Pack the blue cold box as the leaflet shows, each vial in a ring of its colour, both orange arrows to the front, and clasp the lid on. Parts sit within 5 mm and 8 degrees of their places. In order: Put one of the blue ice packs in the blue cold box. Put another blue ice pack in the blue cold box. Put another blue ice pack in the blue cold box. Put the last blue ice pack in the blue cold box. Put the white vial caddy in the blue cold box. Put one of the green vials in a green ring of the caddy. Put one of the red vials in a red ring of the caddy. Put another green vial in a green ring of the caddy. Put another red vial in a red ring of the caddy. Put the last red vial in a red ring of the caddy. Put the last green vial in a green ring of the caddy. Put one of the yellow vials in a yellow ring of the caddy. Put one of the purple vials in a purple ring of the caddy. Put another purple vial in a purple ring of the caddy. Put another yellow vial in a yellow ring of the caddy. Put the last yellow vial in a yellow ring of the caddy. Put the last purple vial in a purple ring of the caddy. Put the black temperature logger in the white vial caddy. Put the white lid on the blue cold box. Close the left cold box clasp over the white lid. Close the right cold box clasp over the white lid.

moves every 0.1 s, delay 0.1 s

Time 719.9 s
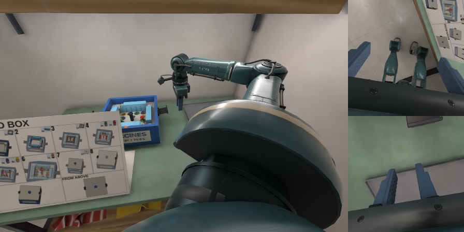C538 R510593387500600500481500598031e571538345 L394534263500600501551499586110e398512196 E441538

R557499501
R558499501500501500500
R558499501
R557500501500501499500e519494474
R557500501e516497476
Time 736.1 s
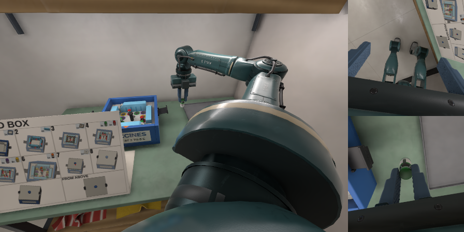C538 R505586394500600500598500521019e564540350 L394533263500600501551499586110e398512196 E441538

R443494509
R443496509e444520520
R443498508e444512515
R443500508
R443501508
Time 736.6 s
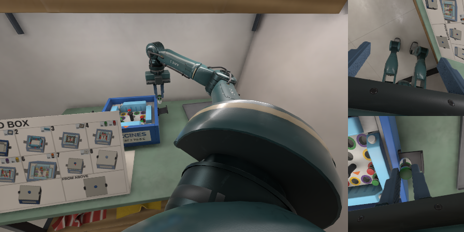C538 R478583398500600500598500522019e541549358 L394533263500600501551500586110e398512196 E441538

R443502509500500500500
R446502509
R450504508
R460512506
R474525504
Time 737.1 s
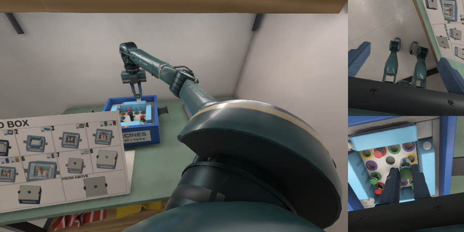C538 R450584402500600499598500521019e509548357 L394533263500600501551499586110e398512196 E441538

R488533503
R497533502
R500524501
hold
R501502500
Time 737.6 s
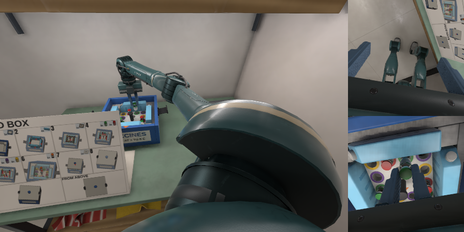C538 R445598403500600500598500521019e501552355 L394533263500600501551499586110e398512196 E441538

R501500500
hold
R500504500
R500510500
R500514500
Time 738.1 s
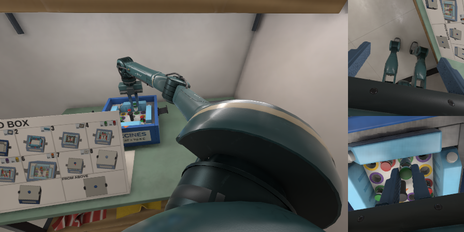C538 R445599403500600500598500521019e502553355 L394533263500600501551499586110e398512196 E441538

R500515501
R500514500
R500515500
R500512500
R500507500
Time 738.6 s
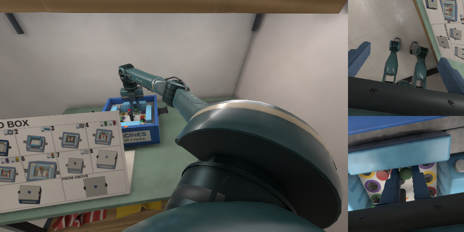C538 R445607404500600500598500521019e502556354 L394533263500600501551499586110e398512196 E441538

hold
hold
hold
R500499500500500500515
R500499500500500500504
R500492500
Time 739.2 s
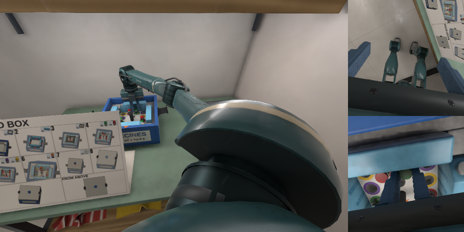C538 R445607403500600500598500521026e502557354 L394533263500600501551499586110e398512196 E441538

R500479500
R503469500
R510465500500501500500
R523472499501502500508
R537484498502502500500
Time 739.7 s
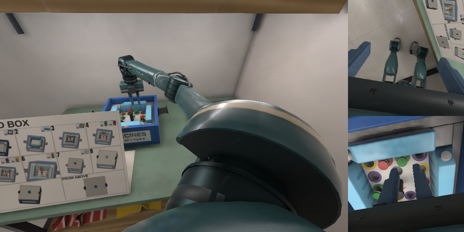C538 R448595403499600500598500520023e504553356 L394533263500600501551499586110e398512196 E441538

R549495497502502500500
R555498496502503501500
R557499495502503501500
R558500495502503501500
R558500496502503500500
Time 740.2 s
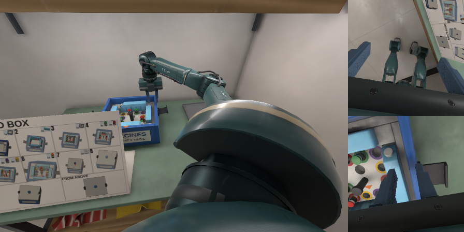C538 R475592401499600505599500516031e533552359 L394533263500600501551499586110e398512196 E441538

R558500496502503500500
R558499496502503500500
R558499495502503500500
R558499495502502500500
R558499496502502500500
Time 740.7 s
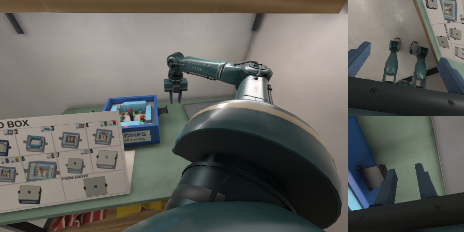C538 R505593399499600509599500510031e562541350 L394533263500600501551499586110e398512196 E441538

R558499496502503500500
R558499495503503500500e532476468
R558499495503503500500e529481467
R558499495502503500500
R558499496502503499500
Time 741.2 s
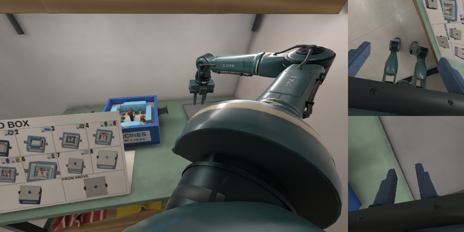C538 R535593396499599514600501505031e581527334 L394534263500600501551499586110e398512196 E441538

R558499496503503499500
R558501495503503500500
R557505495503503500500e515498474
R553514496502503499500e513504479
R547527497502502499500
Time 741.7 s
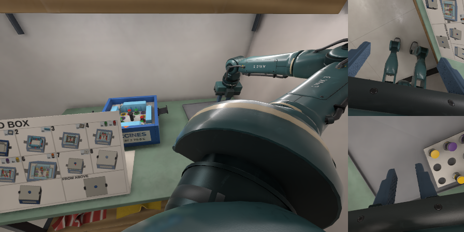C538 R565594394500598519600501499031e591521318 L394534263500600501551499586110e398512196 E441538

R536539497
R523546498501501500500
R512543499e500516508
R505535499
R501522500
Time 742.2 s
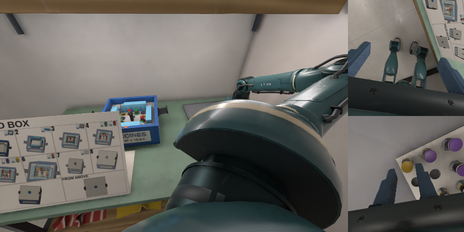C538 R579615393500598521600501497031e594527316 L394534263500600501551499586110e398512196 E441538

hold
R500501500
hold
hold
R500499500
R501498500500500500481
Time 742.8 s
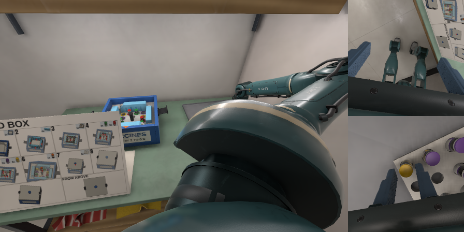C538 R579619393500598521600500497031e593529318 L394534263500600501551499586110e398512196 E441538

R501498500
hold
hold
R500498500
R500487500
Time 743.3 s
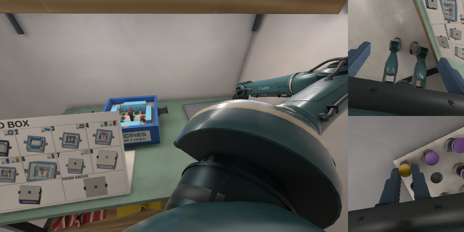C538 R579618393500598521600500497019e593529318 L394534263500600501551499586110e398512196 E441538

R499474500500500500492
R493466500500499500500
R483465500500497500500
R469472502499495500500e498493500
R456480503499492500500
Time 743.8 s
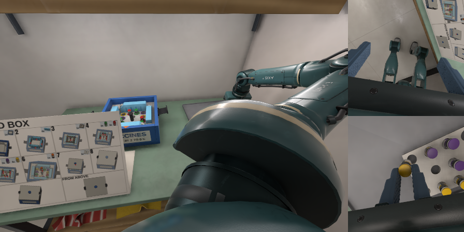C538 R575604393500598521600500500019e594524315 L394534263500600501551499586110e398512196 E441538

R448486503500490500500
R446488503500490500500
R445488503500490501500
R445488503500490501500e489507521
R446487503500490501500
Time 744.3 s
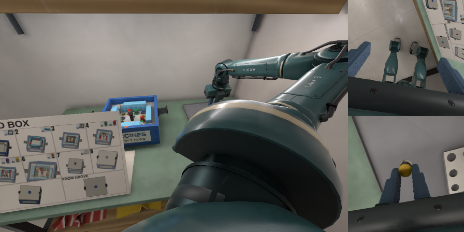C538 R548596394497598521599500517019e589523322 L394534263500600501551499586110e398512196 E441538

R445487503500490501500
R446488503500490500500
R445488503500490500500
R446488503499490500500
R446488503500491501500
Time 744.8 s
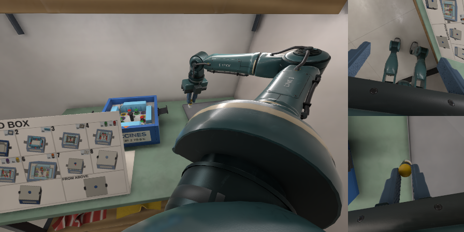C538 R519589396493598519594500535019e580528335 L394534263500600501551499586110e398512196 E441538

R445489503500491501500
R445490503500490500500
R445494502500490500500
R444497502500490500500
R444499503500490500500
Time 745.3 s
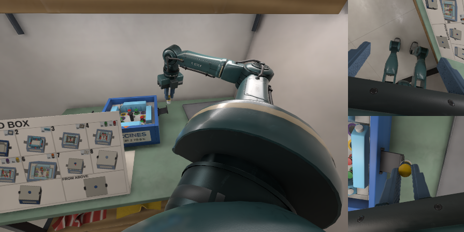C538 R491584397489598517586500552019e563541350 L394534263500600501551499586110e398512196 E441538

R444499503500490500500
R444500502500490500500e448516513
R444501502501490500500
R445501502501490501500
R445501502500490501500
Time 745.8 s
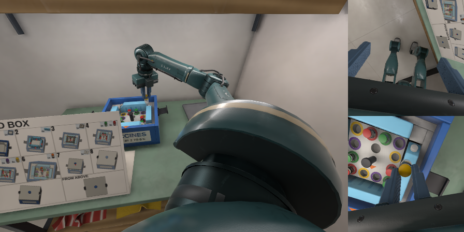C538 R458584399486598515573500568019e530552359 L394534263500600501551499586110e398512196 E441538

R445501503500490500500
R445501502501490500500
R449504502501490500500
R457508502501491500500
R471519502500494501500
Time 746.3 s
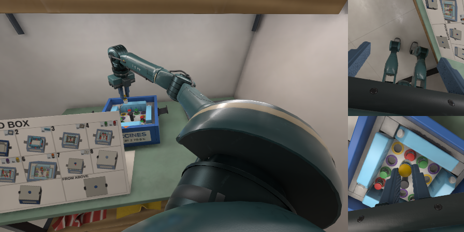C538 R433584399484598512561500579019e506552356 L394534263500600501551499586110e398512196 E441538

R484530501
R495534502
R499528501
R500516500
hold
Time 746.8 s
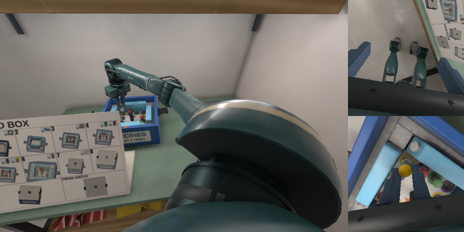C538 R427598400483598512559500581019e498555353 L394534263500600501551499586110e398512196 E441538

hold
hold
R501507501
R501514501
R501516500
R500515500
